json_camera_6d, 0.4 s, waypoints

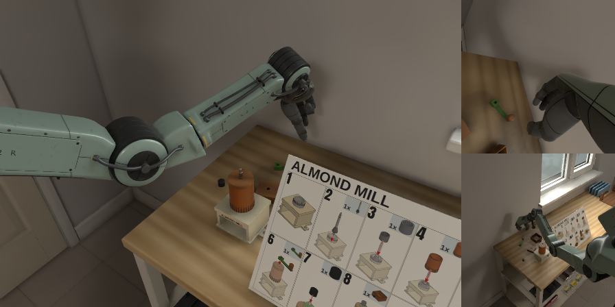R 184 -68 992, 37 74 56, 3 -61 79, 37, tips 20 28 149, 31 85 150, 8 85 150, -13 48 80. Camera 727, -6 -78 -62
{"arm": {"position": [0.184, -0.068, 0.992], "rotation": [-0.929, 0.274, 0.249, 0.031, -0.614, 0.789], "gripper": 0.037, "thumb": [0.020, 0.028, 0.149], "index": [0.031, 0.085, 0.150], "middle": [0.008, 0.085, 0.150], "ring": [-0.013, 0.048, 0.080]}}

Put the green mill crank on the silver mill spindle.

{"arm": {"position": [0.196, -0.072, 1.003], "rotation": [-0.918, 0.316, 0.238, -0.010, -0.618, 0.786], "gripper": 0.033, "thumb": [0.020, 0.029, 0.148], "index": [0.031, 0.083, 0.150], "middle": [0.008, 0.083, 0.149], "ring": [-0.014, 0.048, 0.080]}}
